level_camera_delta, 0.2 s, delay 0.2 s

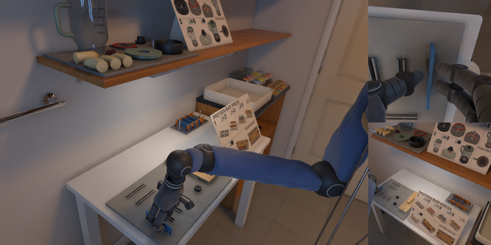R -33 682 581, -17 98 7, -58 -5 -81, 17, tips 0 -21 177, 15 19 178, -15 18 178. Base. Camera 732, 3 46 89, 100 -6 0

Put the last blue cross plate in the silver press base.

R499505500500500500484t500508500i500491500m500491500 B500500500
